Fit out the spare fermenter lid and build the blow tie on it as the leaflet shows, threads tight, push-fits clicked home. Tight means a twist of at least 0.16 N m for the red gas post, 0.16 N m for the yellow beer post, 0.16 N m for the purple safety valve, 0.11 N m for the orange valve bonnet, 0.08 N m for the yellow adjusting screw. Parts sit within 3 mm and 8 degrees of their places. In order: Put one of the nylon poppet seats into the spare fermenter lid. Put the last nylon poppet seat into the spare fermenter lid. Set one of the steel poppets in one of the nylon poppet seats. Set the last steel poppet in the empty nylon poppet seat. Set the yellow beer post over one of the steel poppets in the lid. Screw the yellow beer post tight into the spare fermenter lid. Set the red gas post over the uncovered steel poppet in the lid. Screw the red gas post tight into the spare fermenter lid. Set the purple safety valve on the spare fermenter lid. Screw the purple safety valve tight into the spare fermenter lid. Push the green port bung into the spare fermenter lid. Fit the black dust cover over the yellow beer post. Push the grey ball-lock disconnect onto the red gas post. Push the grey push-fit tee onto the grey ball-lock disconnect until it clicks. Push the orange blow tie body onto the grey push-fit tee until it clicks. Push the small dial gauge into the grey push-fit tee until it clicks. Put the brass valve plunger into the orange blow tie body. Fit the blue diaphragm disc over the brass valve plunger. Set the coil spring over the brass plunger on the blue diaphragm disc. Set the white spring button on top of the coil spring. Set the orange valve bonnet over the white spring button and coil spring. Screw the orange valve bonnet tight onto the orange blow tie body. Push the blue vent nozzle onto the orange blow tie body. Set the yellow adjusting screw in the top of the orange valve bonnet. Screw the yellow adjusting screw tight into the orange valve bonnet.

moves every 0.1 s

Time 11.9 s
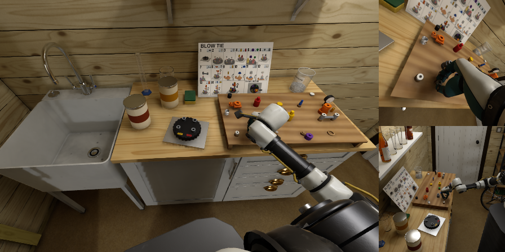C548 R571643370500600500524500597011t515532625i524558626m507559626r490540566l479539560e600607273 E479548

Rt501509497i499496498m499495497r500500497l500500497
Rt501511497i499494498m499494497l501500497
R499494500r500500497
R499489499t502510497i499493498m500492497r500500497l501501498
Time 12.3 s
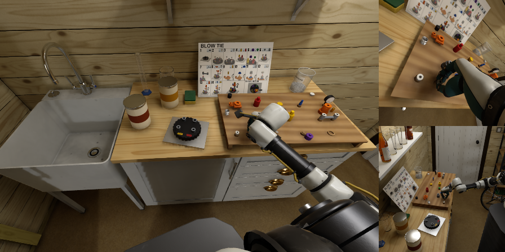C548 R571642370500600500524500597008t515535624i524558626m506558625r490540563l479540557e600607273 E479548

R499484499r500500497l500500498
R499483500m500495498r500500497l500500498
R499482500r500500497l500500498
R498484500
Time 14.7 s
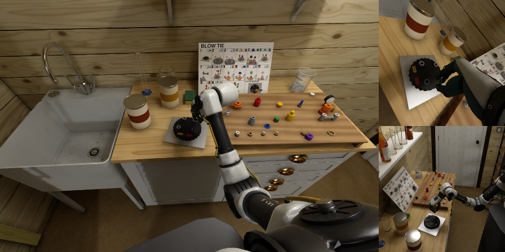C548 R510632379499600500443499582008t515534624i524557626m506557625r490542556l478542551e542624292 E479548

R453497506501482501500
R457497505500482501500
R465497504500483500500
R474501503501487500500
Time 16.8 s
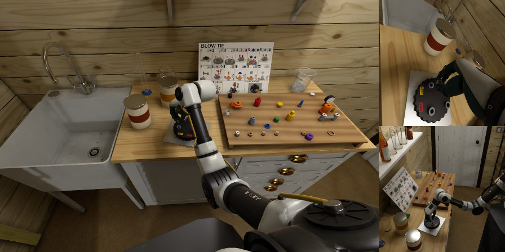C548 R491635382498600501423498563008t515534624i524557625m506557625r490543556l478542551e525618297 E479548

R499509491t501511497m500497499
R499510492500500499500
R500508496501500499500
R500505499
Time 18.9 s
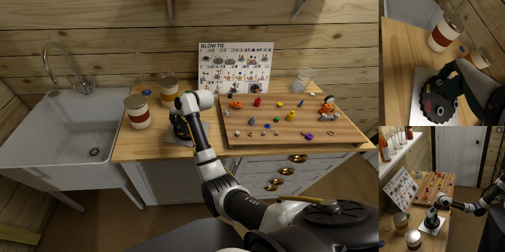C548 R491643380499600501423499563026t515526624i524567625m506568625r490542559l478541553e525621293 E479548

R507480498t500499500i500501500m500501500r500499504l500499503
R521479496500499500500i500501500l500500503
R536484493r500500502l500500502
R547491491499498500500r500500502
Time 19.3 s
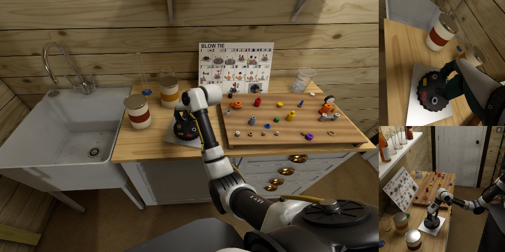C548 R499637379499600501422499563028t515525624i524568625m506568625r490541563l478540557e533622294 E479548

R551495490499498500500r500500502
R552497490499497500500r500500502l501500501
R551497490
R552496490500498500500
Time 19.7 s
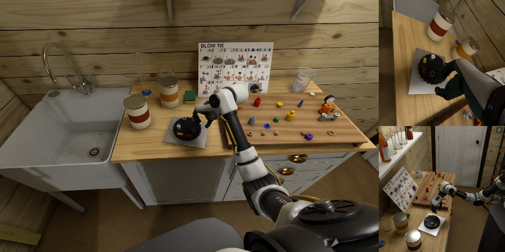C548 R520636375499600500420499560028t515525624i524568625m506569625r490541565l479539559e559621293 E479548

R552496490500498500500
R552496490500498500500
R552497491499498500500
R550497491499498499500
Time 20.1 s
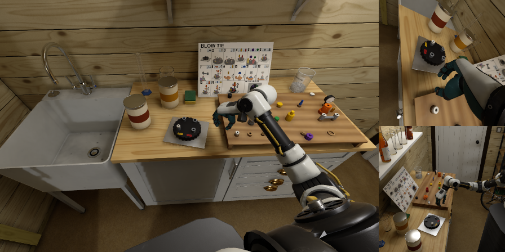C548 R541635371499600500418499558028t515525624i524568625m506569625r490541566l479539559e590608288 E479548

R546498492500498499500
R533503494500498500500
R519509496
R507508498
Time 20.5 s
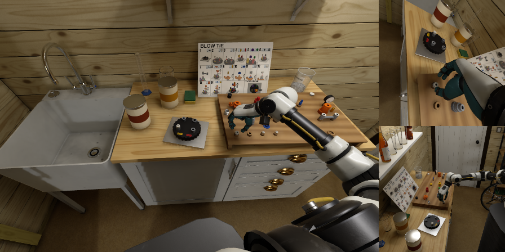C548 R556637369500600500417500556028t515525624i524568625m506569625r490541566l479539559e606592284 E479548

hold
hold
hold
hold
hold
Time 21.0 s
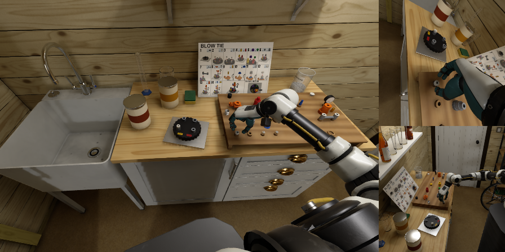C548 R556638369500600500417500556028t515525624i524568625m506569625r490541566l479539559e607591283 E479548

R499499500
hold
R498499500
hold
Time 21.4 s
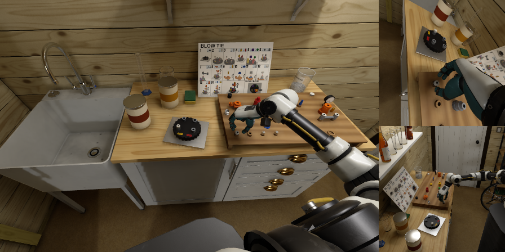C548 R556638369500600500417500556028t515525624i524568625m506569625r490541566l479539559e607592283 E479548

hold
hold
R499503500
R499507500
R499509499
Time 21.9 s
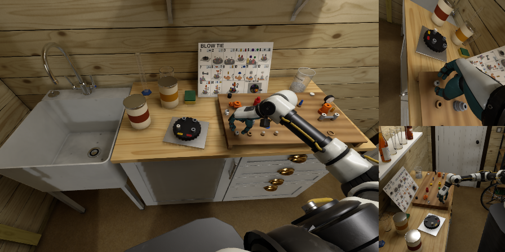C548 R556640369500600500417500556028t515525624i524568625m506569625r490541566l479539559e606594283 E479548

R498508499t500505500i500496500m500495500
R498506499
R499503500t500505500i500496500m500495500
Rt500504500i500496500m500495500
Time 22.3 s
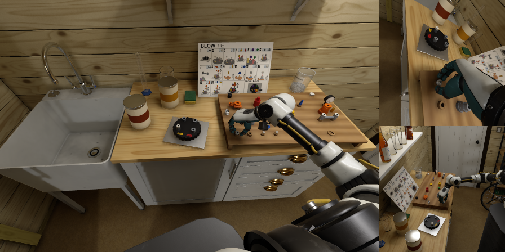C548 R556643369500600500417500556019t515530624i524564625m506564625r490541566l479539559e604596283 E479548

Rt500504500i500496500m500495500
R499499499t500504500i500496500m500495500
Rt500504500i500495500m500495500
Rt500499500i500495500m500500499
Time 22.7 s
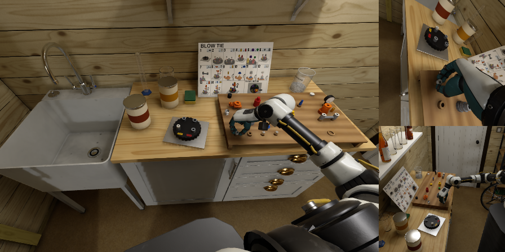C548 R556643369500600500417500556011t515533625i524560625m506559626r490541566l479539559e604596282 E479548

Rt500502499i499499500m500498499
Rt501507498i499499499m500496498r500500499
R499498499t501510497m500495498r500500497l500500497
R499494499t501508498i499497499
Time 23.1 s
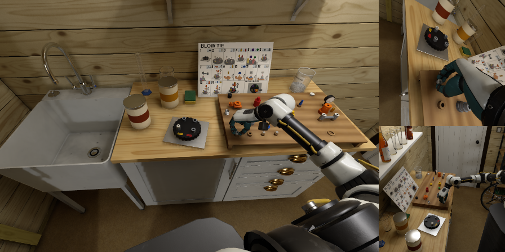C548 R556643369500600500417500556009t515535624i524560625m506559625r490541564l479540558e604596282 E479548

R499490499r500500497
R499485499r500500497l501501498
R499482499t500506498l501501498
R499481499r500500497l500501498
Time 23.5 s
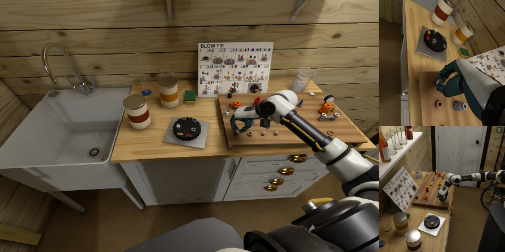C548 R556638369500600500417500556009t516535624i523559626m507558625r490541561l479540555e607592283 E479548

R499484500
R498490500r500501497l500500498
R498495500
hold
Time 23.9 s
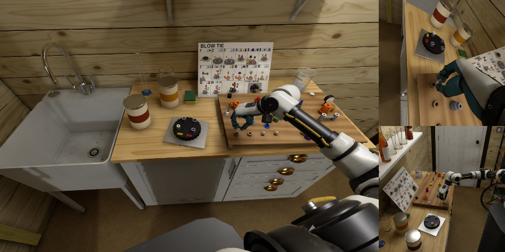C548 R556634369500600500417500556009t516535624i523559626m507558625r490541558l479541553e608589284 E479548

Rr499501499l500501499
hold
R494498500
R484498502
R470498505
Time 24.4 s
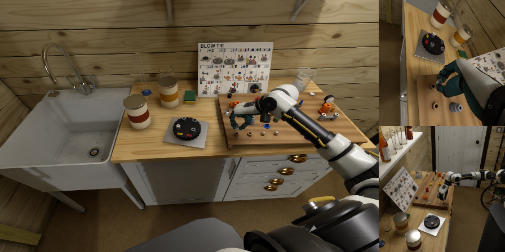C548 R553634370500600500417500556009t516535624i523559626m507558625r490542557l478542552e605593285 E479548

R457497507500500501500
R449496509
R446496509501500501500t499507498
R446496509501500501500
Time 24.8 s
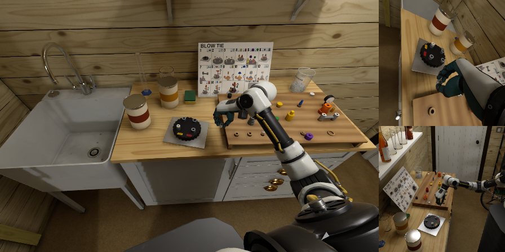C548 R535633373498600500417498556009t515535624i523559626m507558625r490542557l478542552e581612291 E479548

R447496508
R449496508500500501500
R452496507501500502500
R462500505
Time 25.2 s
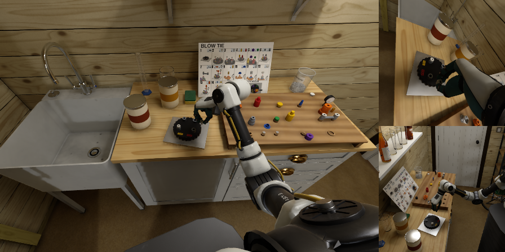C548 R514632377496600500417497556009t515535624i523559625m507558625r490542557l478542552e554620296 E479548

R476507503
R488510501
hold
hold
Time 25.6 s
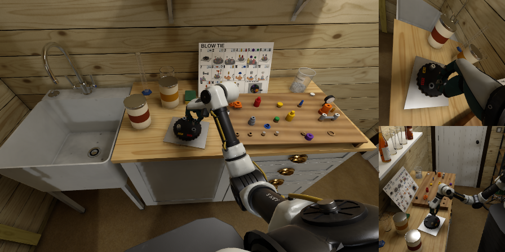C548 R508635378496600501417496556009t515535624i523559625m507558625r490542557l478542552e546621296 E479548

hold
hold
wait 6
R500498498
hold
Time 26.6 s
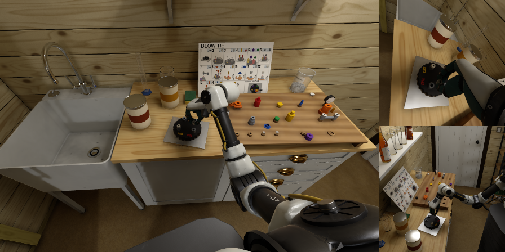C548 R508635378496600501417496556009t515535624i523559625m507558625r490542557l478542552e546621296 E479548

hold
hold
R500504495
R500509492
R500511493
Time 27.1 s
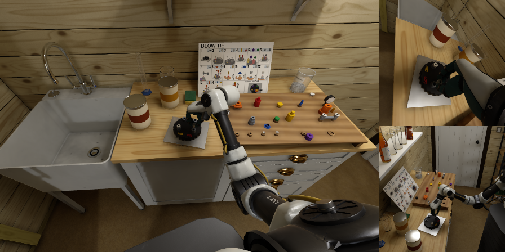C548 R508638376496600501417496556009t515535624i523559625m507558625r490542557l478542552e547622294 E479548

R499508497
R499505499
R499502499
R500501499
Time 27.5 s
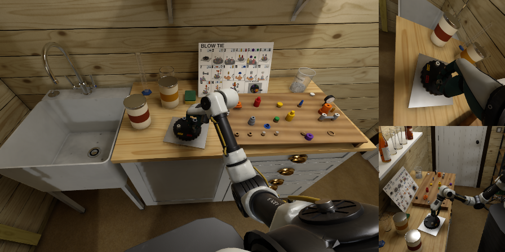C548 R508640376496600501417496556009t515535624i523559625m507558625r490542557l478542552e547623293 E479548

R500501499
R500501499
R499501499
hold
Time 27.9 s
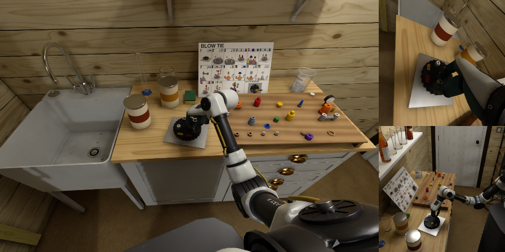C548 R508641376496600501417496556009t515535624i523559625m507558625r490542557l478542552e547623292 E479548

hold
hold
R500502498
R500505498t500504499i500497499m500498500
R499505499t500501500i500499500m500499500
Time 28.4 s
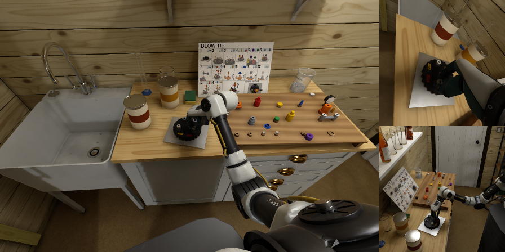C548 R508643376496600501417496556009t515535624i524559625m507559625r490542557l478542552e547624292 E479548

R499502499t500499500i500501500m500501500
Rt500497500i500504500m500503500
Rt500496500i500506500m500506500
Rt500493500i500507500m500510500r500500502l500500502
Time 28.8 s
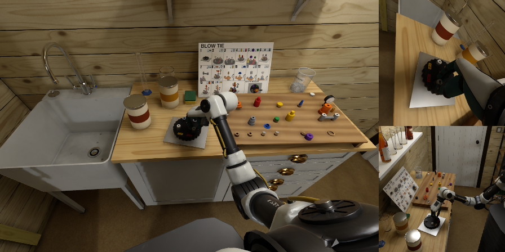C548 R508643376496600501417496556015t515531624i524563626m506560624r490542557l478542552e547624292 E479548

R500497499t500495500m500510501r500498506l501498505
R502488499i500502500m500505501l500499503
R508478498t501500500i500499500m500499500r500500504
R521479497500498500500t500501500i500499500m500497500r500501503l501499503
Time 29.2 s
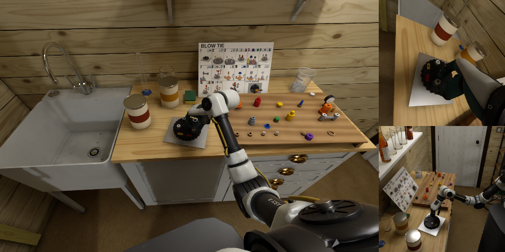C548 R510640376496600501417496556026t515527624i524567626m506569625r490540562l478540555e549623293 E479548

R535485496500495499500r500500502l501498503
R548492496500493499500r500500502l501499503
R553496496500492500500
R555497495500492500500r500500501
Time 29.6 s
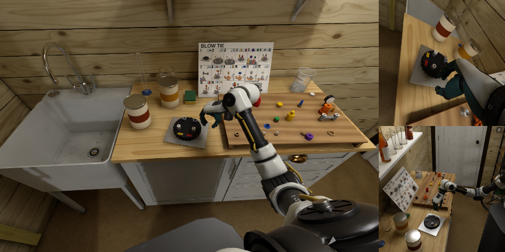C548 R528636375497600501413497548024t515528624i524566626m506566625r490541565l479539559e572616293 E479548

R555497495500493499500
R556496495500493499500
R555497496499492499500
R555497496500492499500
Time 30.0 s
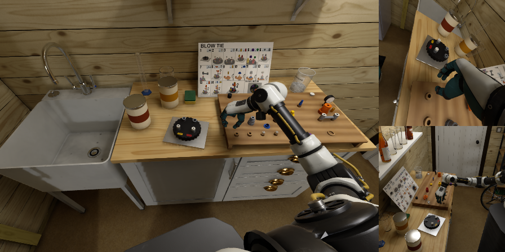C548 R551636373498600500408498539024t515528624i524566626m506566625r490541566l479539559e596601291 E479548

R555497496500493500500
R555497495500493500500
R556497496500492499500
R556497496500492499500
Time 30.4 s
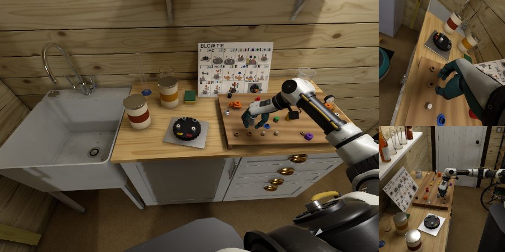C548 R574635372499600501404499528024t515528624i524566626m506566625r490541566l479539559e608585289 E479548

R554497495499492499500
R552497495499492499500
R546498496500492499500
R533505496500495499500
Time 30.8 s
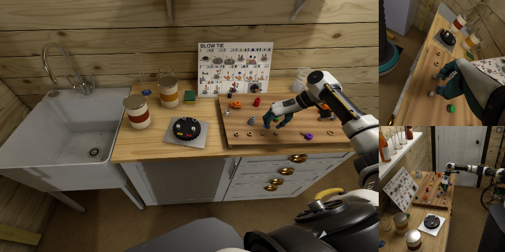C548 R596634371499600500402499518024t515528624i524566626m506566625r490541566l479539559e608580291 E479548

R519510497
R507508497
R501502498
hold
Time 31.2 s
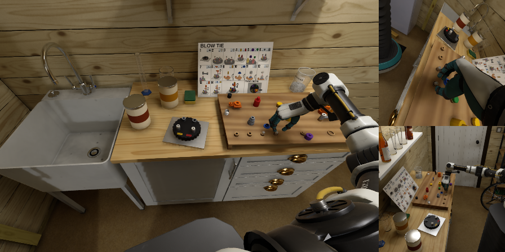C548 R601638370500600500401500516024t515528624i524566626m506566625r490541566l479539559e607582292 E479548

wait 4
R498498499
hold
hold
hold
R499503499
R499508499
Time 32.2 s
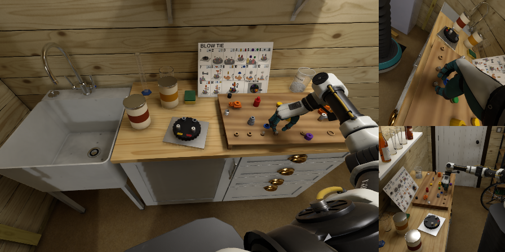C548 R601638370500600500401500516024t515528624i524566626m506566625r490541566l479539559e606582293 E479548

R499510498
R499508498t500504500i500494500m500495500
R499506498
R499503499t500504500i500494500m500495500
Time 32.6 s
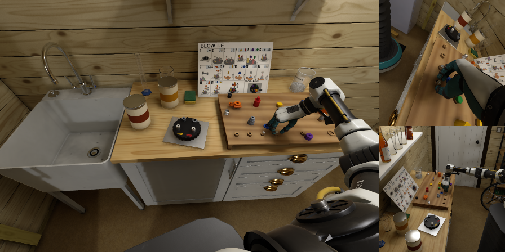C548 R601643370500600500401500516017t515530624i524562626m506563625r490541566l479539559e605585293 E479548

Rt500504500i500494500m500495500
Ri500494500m500495500
Rt500504500i500494500m500494500
Rt500504500i500493499m500494499
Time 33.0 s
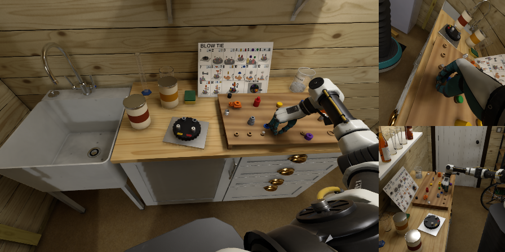C548 R601643370500600500401500516007t515534624i524556626m506557626r490541566l479539559e604585294 E479548

Rt499500500i500499499m500494499
R499499498t500504499i499497499m500498499
Rt501509497i498496498m499498498r500500498l500500498
R499498498r500500497
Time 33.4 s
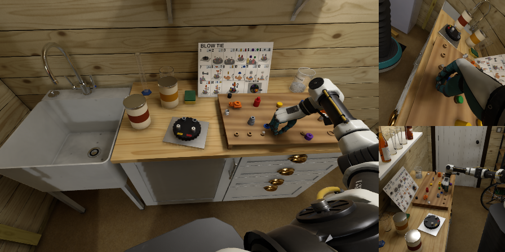C548 R601643370500600500401500516004t515535624i524554626m506555625r490541565l479539559e604585294 E479548

R499494498m500497498r500500497l501500497
R499489498r500500497
R499484499r500500497l501501498
R499481499r500500497l500501498
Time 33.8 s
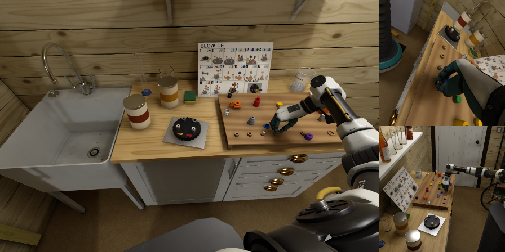C548 R601640370500600500401500516004t515536624i524554625m507555625r490541561l479539555e606583293 E479548

R498481499r500500497l500500498
R499484498t501508498l500500498
R498489498i499495498m499496498r500501497l500501498
hold
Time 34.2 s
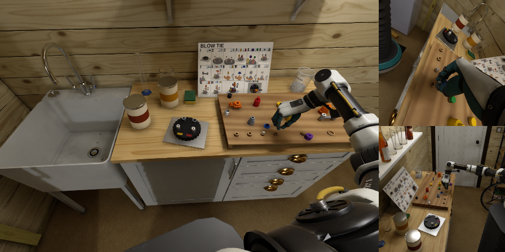C548 R601634370500600500401500516004t515536624i524554625m506555625r490541558l479540553e608580292 E479548

Rt501509497l500501499
Rr500501499l500501499
hold
R493498499i499495498r500501499
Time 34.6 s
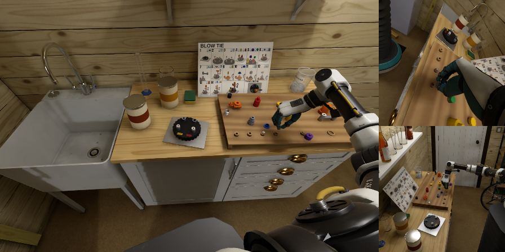C548 R601634370500600500401500516003t515536624i524554625m506555625r490542557l478542551e608580292 E479548

R481498500t501509497m500495498
R466497502
R454496503
R446496504i498495499
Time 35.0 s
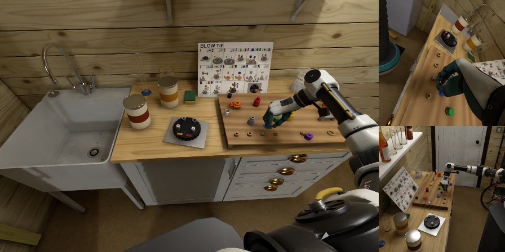C548 R589634371500600500401500516003t515537624i524554625m506555625r490543556l478542551e607582292 E479548

R443496504
R442496505
R442496505
R442496505
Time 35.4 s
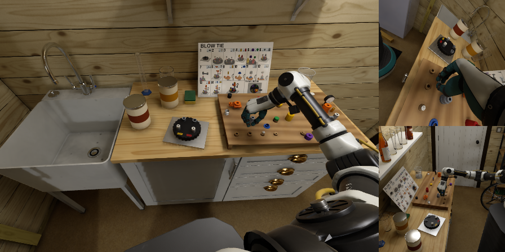C548 R566633373500600500401500516003t515537624i523554626m506555625r490543556l478542551e599593294 E479548

R442496505
R442496505
R442496505500500499500
R443496505
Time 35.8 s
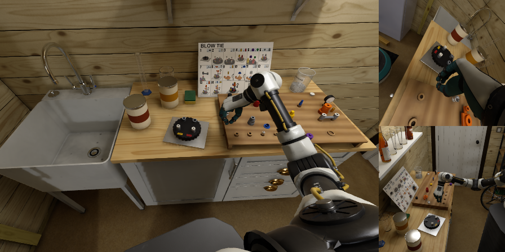C548 R542632376500600500401500516003t515537624i523554626m506555625r490543556l478542551e580606300 E479548

R443496504
R442496504
R443496504
R443496504
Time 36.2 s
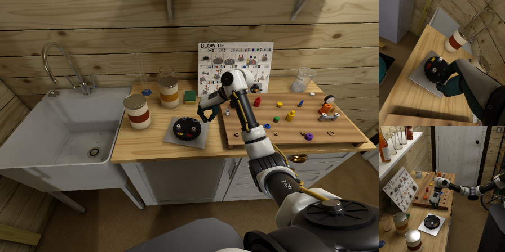C548 R519631378501600499401501516003t515537624i523554626m506555625r490543556l478542551e556612306 E479548

R443496504
R445496504t500509497i499494497
R448496504501500499500
R458500503
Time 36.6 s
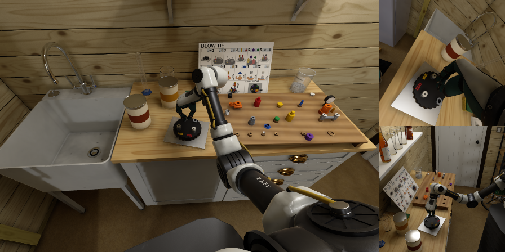C548 R497630380501600499401501516003t515536624i524553625m506555625r490543556l478542551e533611308 E479548

R473507501
R486509500
R495505499
hold
